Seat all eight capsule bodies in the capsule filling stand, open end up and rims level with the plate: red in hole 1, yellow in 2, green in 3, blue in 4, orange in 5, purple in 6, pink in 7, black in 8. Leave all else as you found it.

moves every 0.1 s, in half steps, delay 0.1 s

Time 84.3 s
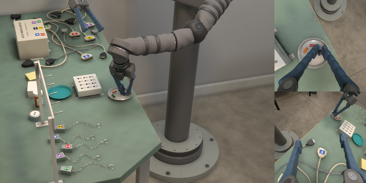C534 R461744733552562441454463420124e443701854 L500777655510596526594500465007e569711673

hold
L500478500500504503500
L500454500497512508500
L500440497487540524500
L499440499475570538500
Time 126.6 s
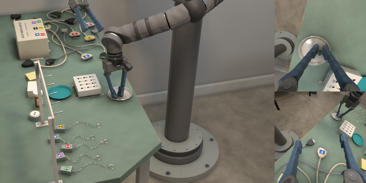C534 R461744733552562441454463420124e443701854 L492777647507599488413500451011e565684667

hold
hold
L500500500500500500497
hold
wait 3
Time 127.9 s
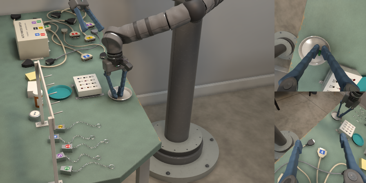C534 R461744733552562441454463420124e443701854 L491773647505599487412498453007e566683667

L486430500474536525500
L473436504463550533500
L459446509454556536500e557456467
L443458516450558534500e533472482
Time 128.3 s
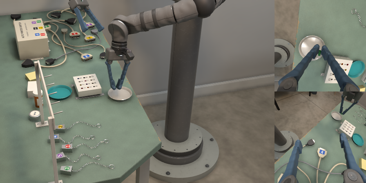C534 R461744733552562441454462420124e443701854 L488765647487595471406480474007e575675661

L430466523446556533500
L420476527443554530500
L412482529440552527500
L407486531434548524500
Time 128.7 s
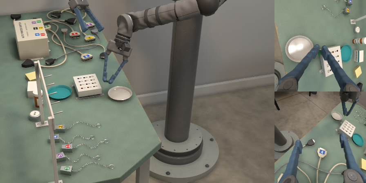C534 R461744733552562441454463420124e443701854 L475760651459576450409462516007e575674661

L407490534432544521500
L409492535429540521500
L410492534425536520500
L416494534423532518500
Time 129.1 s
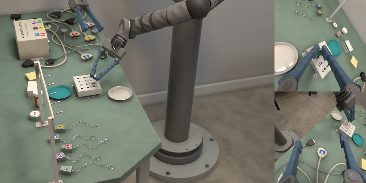C534 R461744733552562441454463420124e443701854 L461759656441550437420466549007e566682666

L424496531419528517500
L437498527418522515500e452600563
L453502523420518515500e468612562
L469508519433512511500e485608553
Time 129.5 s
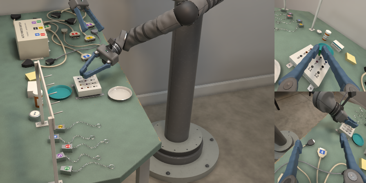C534 R461744733552562441454463420124e443701854 L451759660430516431429485569007e558695676

L483514514450506509500
L493512507469502505500
hold
hold
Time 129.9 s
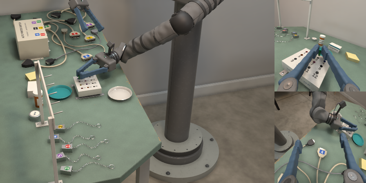C534 R461744733552562441454463420124e443701854 L449760661428502431430496572007e556706681

hold
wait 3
L501502499
L500502497
hold
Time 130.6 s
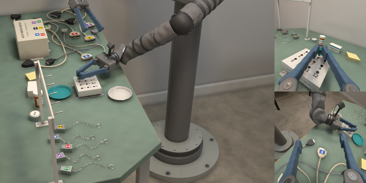C534 R461744733552562441454463420124e443701854 L450761661428502430430496572007e556706681

hold
hold
L501506499
L503514500e508518503
L503518500e511526503
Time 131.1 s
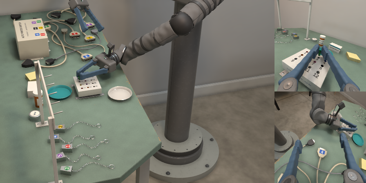C534 R461744733552562441454463420124e443701854 L450761661428502431430496572007e556707682

L501518499e513528504
L500512500
L500510500
L500506500
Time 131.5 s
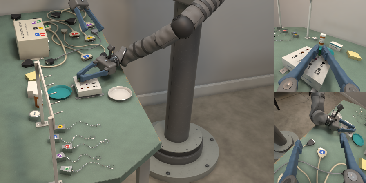C534 R461744733552562441454463420124e443701854 L450764661428502430430496572007e558711682

hold
hold
hold
L500500500500500500506
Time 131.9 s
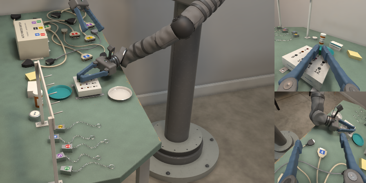C534 R461744733552562441454463420124e443701854 L450764661428502430430496572006e558711682

hold
hold
hold
hold
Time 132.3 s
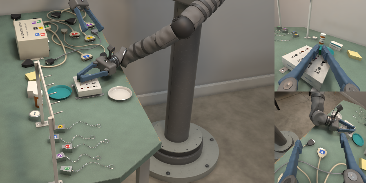C534 R461744733552562441454463420124e443701854 L450764661428502430430496572012e558711682

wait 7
L496500499
L493500496
L489500491
L486500488
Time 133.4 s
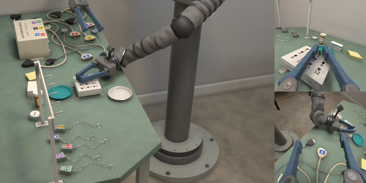C534 R461744733552562441454463420124e443701854 L449764660428502430430496572012e557711683

L486500488
L487500490
hold
hold
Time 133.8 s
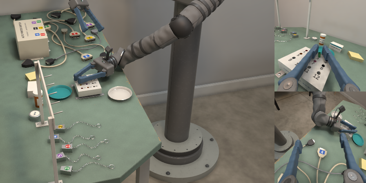C534 R461744733552562441454463420124e443701854 L447764658428502430430496572012e556711684

hold
hold
L500500500500500500496
hold
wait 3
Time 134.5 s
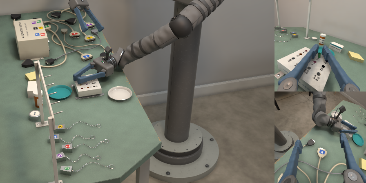C534 R461744733552562441454463420124e443701854 L447764658428502430430496572006e556711684

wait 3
L503502503
L506502503
L508500506
L510500507
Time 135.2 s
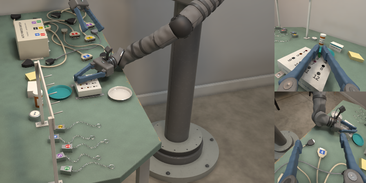C534 R461744733552562441454463420124e443701854 L448764659428502430430496572006e557711684

L508500509
L507500507
hold
L503500503
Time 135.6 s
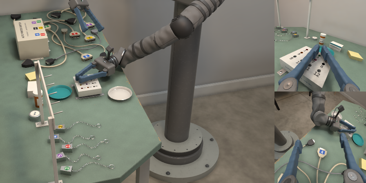C534 R461744733552562441454463420124e443701854 L449764660428502431430496572006e557711683

hold
hold
hold
L500500500500500500506
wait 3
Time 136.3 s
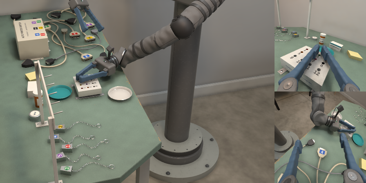C534 R461744733552562441454463420124e443701854 L449764660428502430430496572006e557711683

hold
hold
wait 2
L503492497507496496500
L511484492513492490500
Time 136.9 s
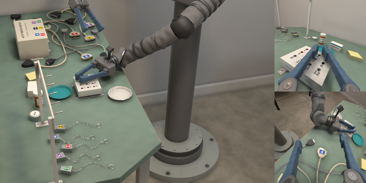C534 R461744733552562441454463420124e443701854 L449764660428503430430496572012e558711683

L534480481523486483500
L561484469529482478500e539450437
L586490459530480477500e557450429
L601494452529480478500e566454428
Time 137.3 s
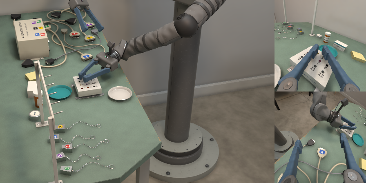C534 R461744733552562441454463420124e443701854 L456761656435519426424494565012e563705675

L611498451526480478500
L614502448524480479500
L616506447522478479500
L614512448523476478500e569478456
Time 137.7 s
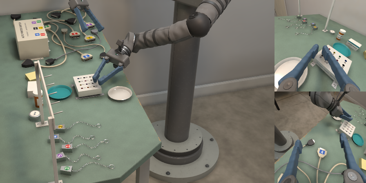C534 R461744733552562441454462420124e443701854 L476762648448538424416495554012e575699665

L603524454523472478500e549486470
L586538462523470478500
L557548473516476482500
L533552485510484487500
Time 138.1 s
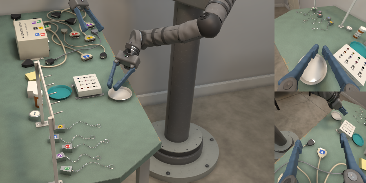C534 R461744733552562441454463420124e443701854 L488766642462550422410498543012e581698661

L513538493
hold
hold
hold
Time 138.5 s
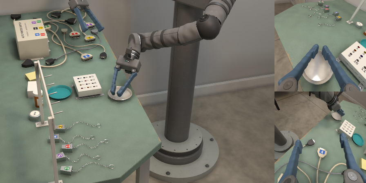C534 R461744733552562441454463420124e443701854 L490771642466553422408500540012e581700662

L500502500
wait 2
L501506501
L501512501
L501516501
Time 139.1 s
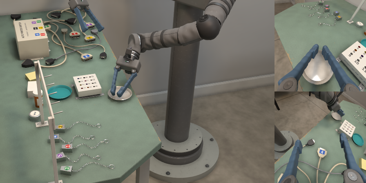C534 R461744733552562441454463420124e443701854 L490772642466553422408500540012e581701662

L500518500
L496512493
L492508483
L486502471
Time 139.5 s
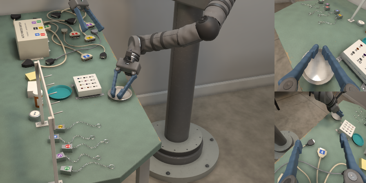C534 R461744733552562441454463420124e443701854 L489774641466553422408500540012e580702663

L484502463
L481500457
L480500453
L480500453
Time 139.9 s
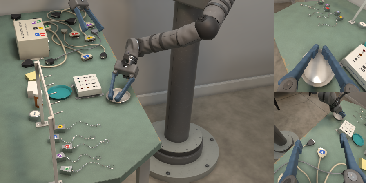C534 R461744733552562441454463420124e443701854 L487774635466553422408500540012e579701663

L480500456
L484500463
L488498473
L495492486e497486497
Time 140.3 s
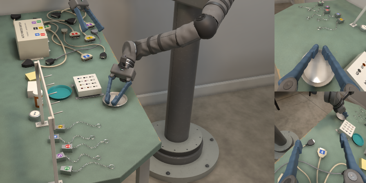C534 R461744733552562441454463420124e443701854 L484774629466553422408500540012e578700663

L500486497
L503480506
L504476510
L504474510
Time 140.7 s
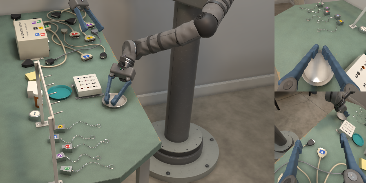C534 R461744733552562441454463420124e443701854 L484772629466553422408500540012e578698662

L503476509
hold
hold
hold
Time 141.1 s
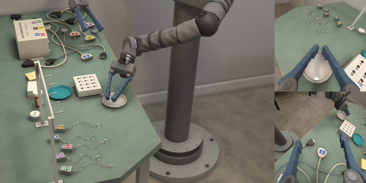C534 R461744733552562441454463420124e443701854 L484769630466553422408500540012e579696662

hold
L500482503
L498462507500500500540
L493438518500500500540
L485426531501500499540
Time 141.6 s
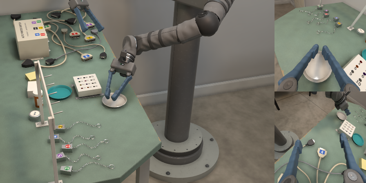C534 R461744733552562441454463420124e443701854 L484766630466553422408500540012e579694661

L478426546504500499540
L472436563504500499540e470468509
L466448577504500499540e459476518
L462462584503500497540e449484524
